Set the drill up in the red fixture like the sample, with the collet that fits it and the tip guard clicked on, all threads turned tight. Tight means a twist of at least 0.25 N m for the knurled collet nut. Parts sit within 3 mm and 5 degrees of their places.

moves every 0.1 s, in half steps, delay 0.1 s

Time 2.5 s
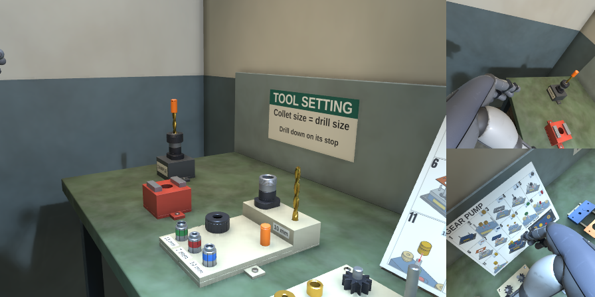C514 R551484324501566575588535469096t515488623i521606624m504606625r487607622l472604602e575456234 L416497395573560534550487415096t515512623i521394624m504394625r487393622l472396602e339521336

hold
B500500495
B501500484
B503500468
R504500497 L504500499 B504500453
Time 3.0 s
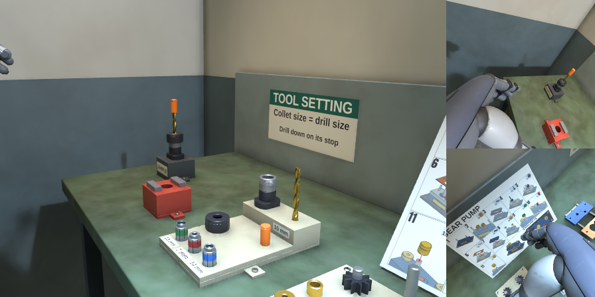C514 R554484319504566575587535465096t515488623i521606624m504606625r487607622l472604602e575456228 L422497397574560531546487412096t515512623i521394624m504394625r487393622l472396602e343522341

L506500501 B505500441
B505500434
B505500431
R500500498 B505500432
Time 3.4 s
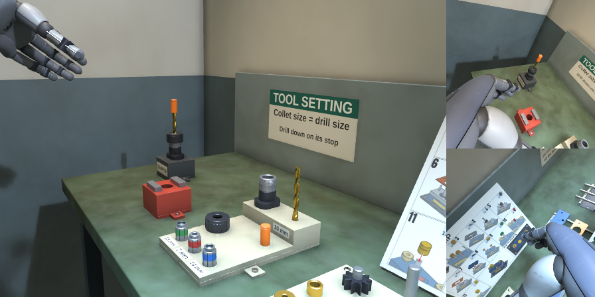C514 R567484298518566573578535449096t515488623i521606624m504606625r487607622l472604602e569456205 L453497400579560516529487405096t515512623i521394624m504394625r487393622l472396602e363521360

B505500436
B505500445
B504500456
R498500502 B503500471
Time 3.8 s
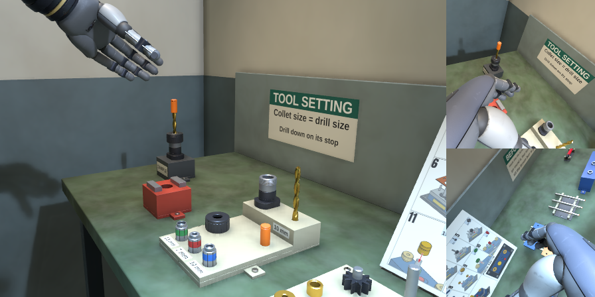C514 R574484277530566569569535436096t515488623i521606624m504606625r487607622l472604602e560456185 L479497397580560502512487402096t515512623i521394624m504394625r487393622l472396602e384521374

B501500486
R496498503 L494500501
hold
hold
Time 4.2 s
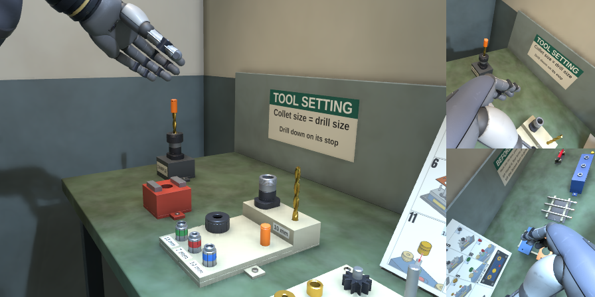C514 R574484274532566568567535434096t515488623i521606624m504606625r487607622l472604602e559456183 L482497397580560500509487401096t515512623i521394624m504394625r487393622l472396602e388522375

hold
hold
R500500500
hold
hold
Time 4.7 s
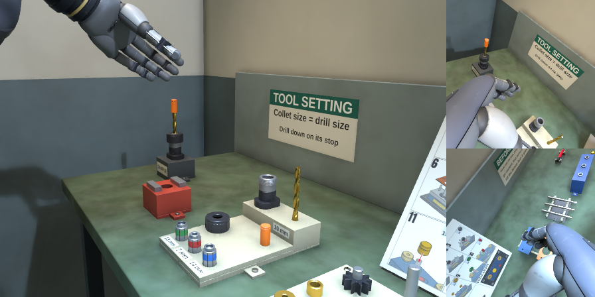C514 R575484274532566568567535434096t515488623i521606624m504606625r487607622l472604602e559456183 L482497397580560500510487401096t515512623i521394624m504394625r487393622l472396602e387522375

hold
hold
hold
Li501500500m501500500r500516501l500505502
Li502500500r500543492l502529507
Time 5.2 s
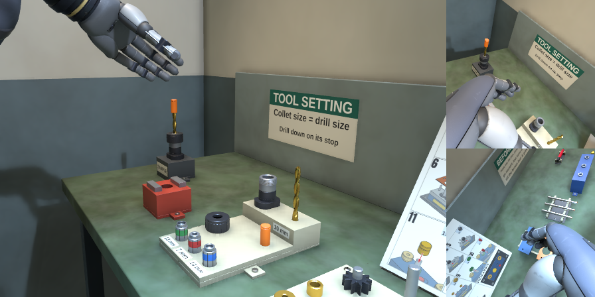C514 R575484275532566568567535434096t515488623i521606624m504606625r487607622l472604602e559456183 L482497397580560500510487401096t515512623i521394624m504394625r487394622l472396602e387522375

Lm502500500r502562465l506558491
Li502500500r503548448l507559463
Ll505533455
Ll501507466
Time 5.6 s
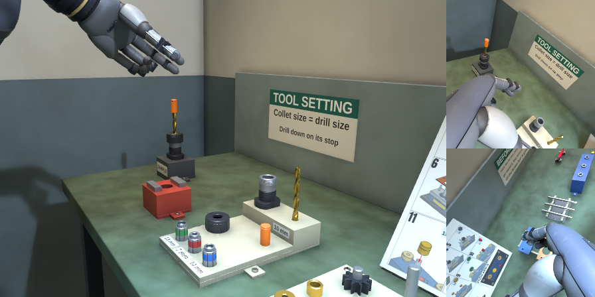C514 R575484275532566568567535434096t515488623i521606624m504606625r487607622l472604602e559456183 L482497397580560500510487401096t515512623i523395624m506394625r490459580l479461583e387522375

Ll500500489
Lt500498501i500504501m500502500r500500495l500500495
L507504503500504502500t500490501i500514501m500511500
L516512507501508506500t500489501i500514501m500512500
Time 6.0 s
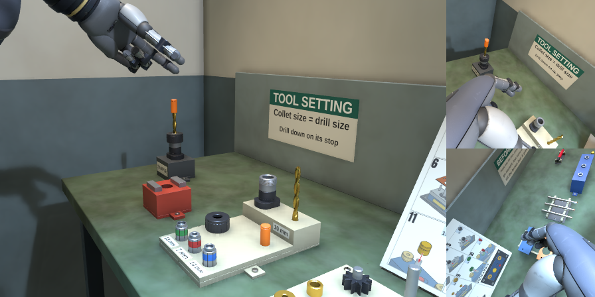C514 R575484275532566568567535434096t515488623i521606624m504606625r487607622l472604602e559456183 L482497397580560500509487401096t515511623i524397625m506395625r490460568l479462561e387522375

L527522511502514510500t500486501i500511500m500512500
L538528515503520514500t500489500i500503500m500511500
L547536522503524518500t500495500i500504500m500505500
L553540523504526522500t500496500m500505500
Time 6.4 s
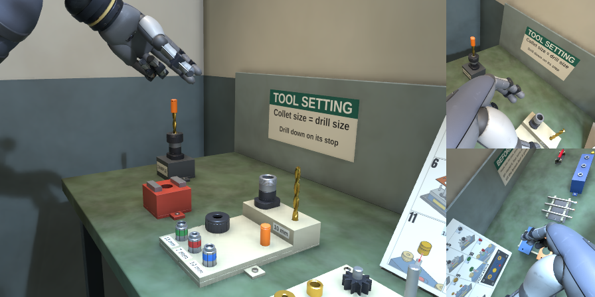C514 R574484275532566568567535434096t515488623i521606624m504606625r487607622l472604602e559456183 L489503399574567491498489401069t515495625i524410626m506411625r490460566l478461560e387518377

L546536520505524517500t500492500i500505500m500503500l501500499
L533526514504518511500t500499500i500501500m500502500l501500500
L526520509504514509500t500492500i500504500m500504500l500500499e498428513
Re500500500 L524518510506512509500t500503500i500499500m500499500l500500501e489376508
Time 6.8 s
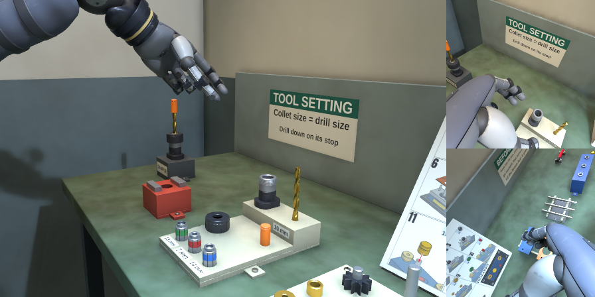C514 R575484275532566568567535434096t515488623i521606624m504606625r487607622l472604602e559456183 L498511403563576482483491402061t515491625i524414626m506414625r490460566l479461559e387503382

L523520512506512509500m500499500e498330498
L529526515504516511500e524338497
L541532513505520513500e552380504
L548536515509524515500e569414509
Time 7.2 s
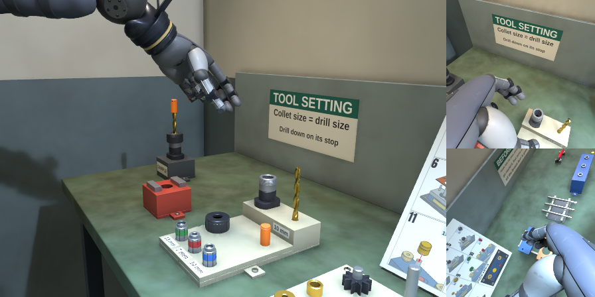C514 R574484274532566568567535434096t515488623i521606624m504606625r487607622l472604602e559456183 L503516405554581479473493404064t515492625i524414626m506414625r490460566l479461560e388472382

L552544519511528516500e584432513
L555550520513530516500
L554552518513530516500
L550550515515528515500
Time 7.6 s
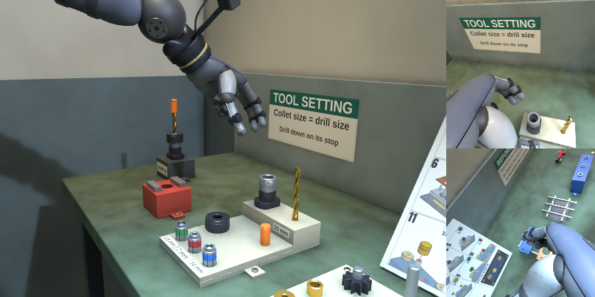C514 R575484275532566568567535434096t515488623i521606624m504606625r487607622l472604602e559456183 L514526410539589476454497411064t515493625i524414626m506414625r490460566l479461560e406456385

L541546513515524513500
L528540509510520508500
L513532506507512505500
L504520501504506501500
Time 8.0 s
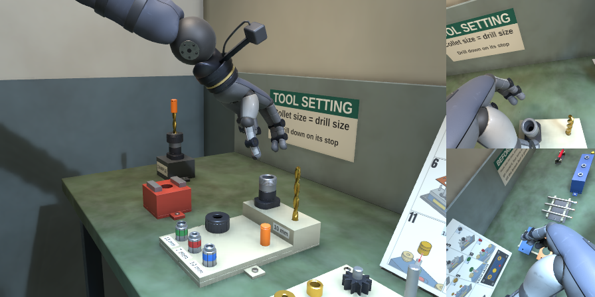C514 R575484274532566568567535434096t515488623i521606624m504606625r487607622l472604602e559456183 L521536412527594479440499420064t515493625i524414626m506414625r490460566l479461560e422454387

L500508500
hold
hold
L500510500500500502500t500497500i500502500m500503500
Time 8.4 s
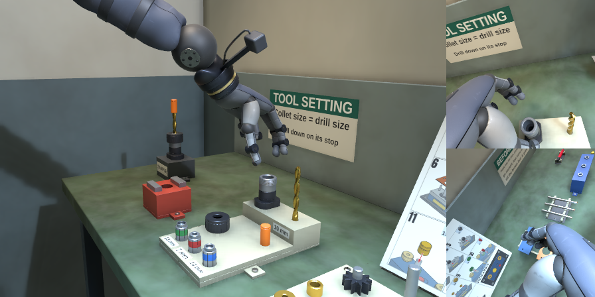C514 R575484275532566568567535434096t515488623i521606624m504606625r487607622l472604602e559456183 L521538412526594479438500421064t515493625i524414626m506414625r490460566l479461560e424455387

L500522500t500489500i500511500m500512500
L500534502t500489500
L501540504t500489500i500511500m500512500
L499542504t500490500i500513500m500512500
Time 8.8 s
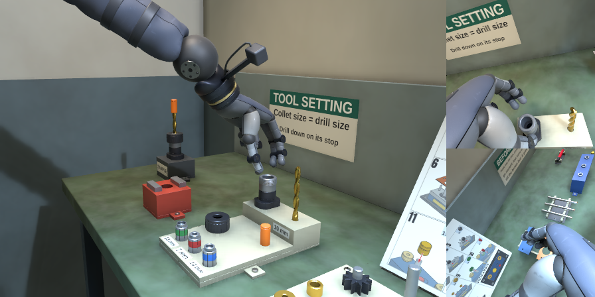C514 R575484274532566568567535434096t515488623i521606624m504606625r487607622l472604602e559456183 L521544413525595480438500421044t515483625i524424626m506424625r490460566l479461560e426457388

L498540502500498500500t500490500i500513500m500512500
L500530500t500490500i500507500m500506500
L500522498t500499499i500502499m500501499
Lt501490497i499506498m500505498r500499499l500500498
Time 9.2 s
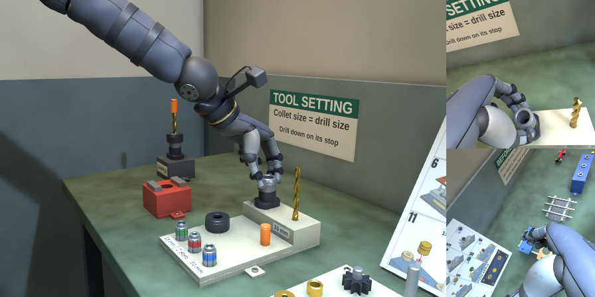C514 R575484275532566568567535434096t515488623i521606624m504606625r487607622l472604602e559456183 L521551413526595480439500421026t515475625i524434626m506434626r490460566l479461560e428462390

L500506500t502480493i498512496m500511495r500500497
Lt502473490i497515495m500515494l501500497
Lm500513494r500500497l501499497
Lt503472490i498515495m499515494r500500497
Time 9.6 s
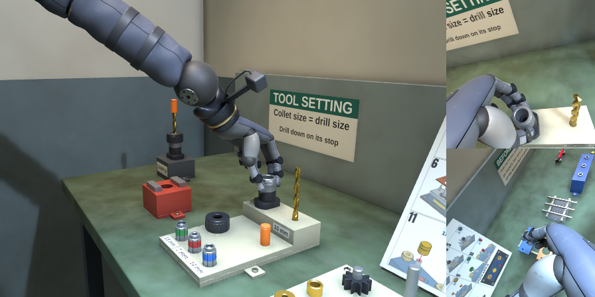C514 R575484274532566568567535434096t515488623i521606624m504606625r487607622l472604602e559456183 L521552413526595480439500421023t515473624i524435625m506435625r490460563l479461557e428462390

Lr500500497l501500498
Lr500500497l500500498
hold
Lr500499497l500500498
hold
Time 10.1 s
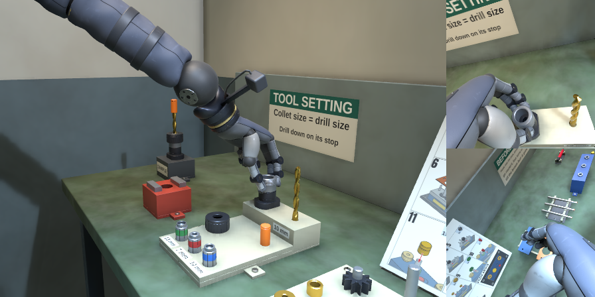C514 R575484274532566568567535434096t515488623i521606624m504606625r487607622l472604602e559456183 L521552413526595480439500421023t515473624i525436625m506435625r491460559l479460554e428463390

Ll500499498
hold
L498498500r499499499
L498486500
L500472500i497515495l500499499
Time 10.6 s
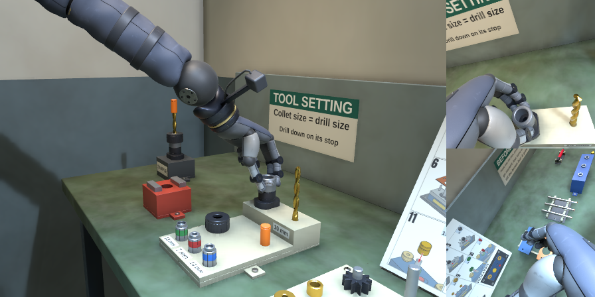C514 R575484275532566568567535434096t515488623i521606624m504606625r487607622l472604602e559456183 L521552413525595480439500421023t515473624i525436625m506435625r490459557l479459552e428462390

L502452498r500499499
L499440496500500500500
L498442498500494500500
L490448502500484500500
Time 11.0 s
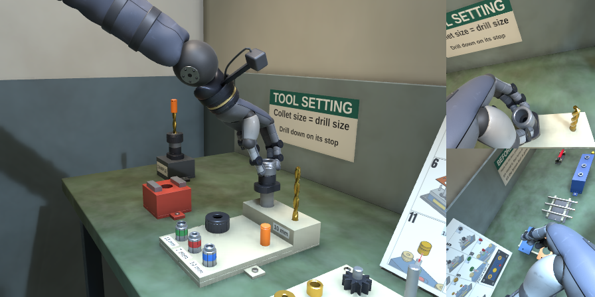C514 R575484275532566568567535434096t515488623i521606624m504606625r487607622l472604602e559456183 L521543413526595480439499420023t515473624i524436625m505435625r490458556l478458551e426457388

L473456507500468500500
L454462515500456500500
L441468519500448500500
L435474521500442500500
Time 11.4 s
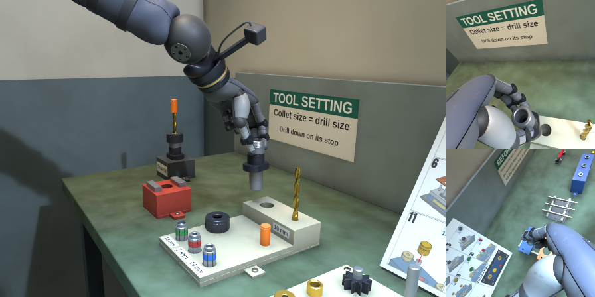C514 R575484275532566568567535434096t515488623i521606624m504606625r487607622l472604602e559456183 L514534416530595487462499407022t515473624i524436625m505435625r490458556l478458551e420454386

L431480521500440500500e476492490
L431482523500440502500
L431486523500440502500
L431490521500440502500
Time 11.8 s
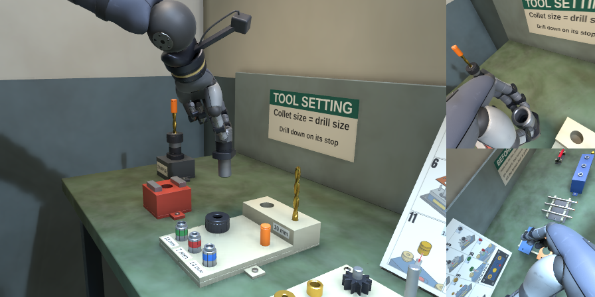C514 R575484275532566568567535434096t515488623i521606624m504606625r487607622l472604602e559456183 L499530422533595502507499400022t515473624i524436625m505435625r490458556l478458551e413452384

L429492522500442502500
L429494524500442502500
L431500523500440502500
L435504522500442502500
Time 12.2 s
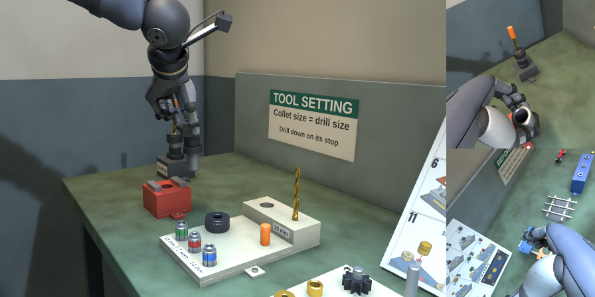C514 R574484275532566568567535434096t515488623i521606624m504606625r487607622l472604602e559456183 L482530428528595517554500416022t515473624i524436625m505435625r490458556l478458551e411451383

L445512519500450502500
L458518514500458502500
L475520507500472502500
L490518502502484500500
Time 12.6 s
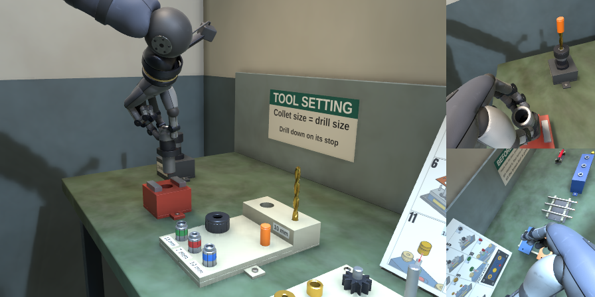C514 R575484275532566568567535434096t515488623i521606624m504606625r487607622l472604602e559456183 L473533431521595525576500435022t515473624i524436625m505435625r490458556l478458551e413452384

hold
L500500498500498500500
hold
hold
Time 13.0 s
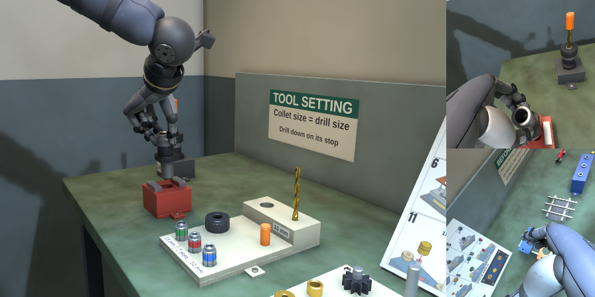C514 R575484275532566568567535434096t515488623i521606624m504606625r487607622l472604602e559456183 L472536432519595526579500439022t515473624i524436625m505435625r490458556l478458551e415453385

hold
hold
L500494498
hold
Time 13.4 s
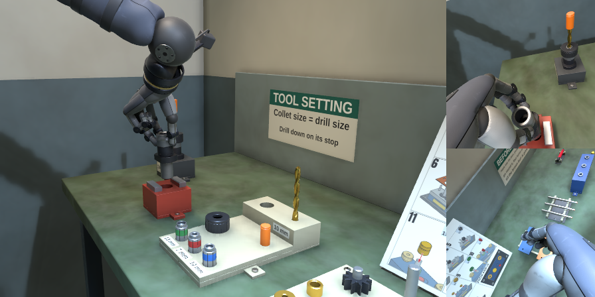C514 R575484275532566568567535434096t515488623i521606624m504606625r487607622l472604602e559456183 L472536432519595526579500439022t515473624i524436625m505435625r490458556l478458551e415452385

hold
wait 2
L500500498
L500504498498500502500
L500506498497500505500
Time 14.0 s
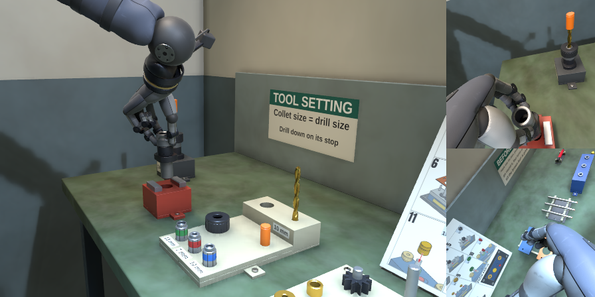C514 R575484275532566568567535434096t515488623i521606624m504606625r487607622l472604602e559456183 L472536432519595526579500439022t515473624i524436625m505435625r490458556l478458551e415453385

L502506500497502505500
L502506500496502503500
L500506500
L498508498498500502500
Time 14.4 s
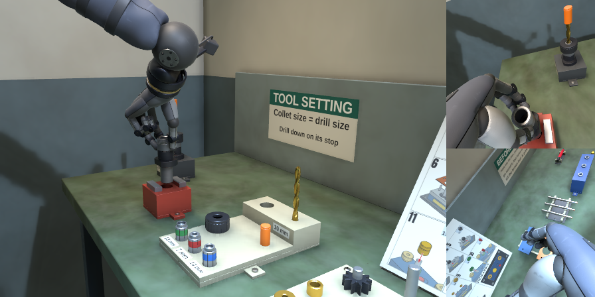C514 R575484275532566568567535434096t515488623i521606624m504606625r487607622l472604602e559456183 L472538432517596523579501438022t515473624i524436625m505435625r490458556l478458551e418453386

L498508498
L500506498
L502506498
L500506498
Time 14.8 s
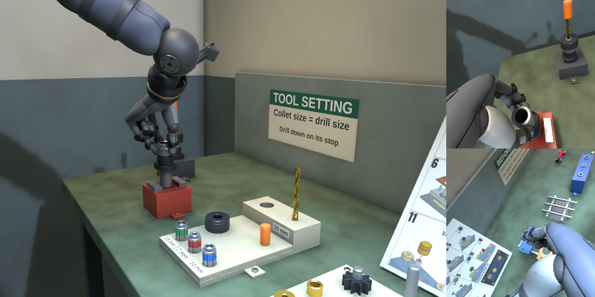C514 R575484275532566568567535434096t515488623i521606624m504606625r487607622l472604602e559456183 L472541432516596522579501438022t515473624i524436625m505435625r490458556l478458551e419454386

L500506498
L500506498
L500506498
L500506498
